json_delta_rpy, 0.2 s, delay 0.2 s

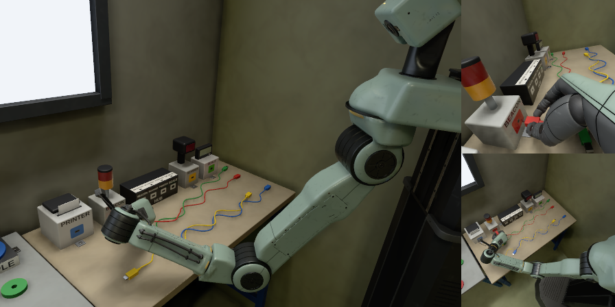R 711 -61 49, 65 -38 -66, -49 -87 3, 4, tips 22 41 149, 21 73 150, 8 54 75, -14 52 68. Base. Camera 283 722 666, 14 -91 -40, -98 -19 10

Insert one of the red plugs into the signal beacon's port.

{"arm": {"position": {"x": 5.0, "y": -1.8, "z": 1.4}, "rotation": {"roll": -0.1, "pitch": 1.5, "yaw": 0.0}, "grip": 0.00}}
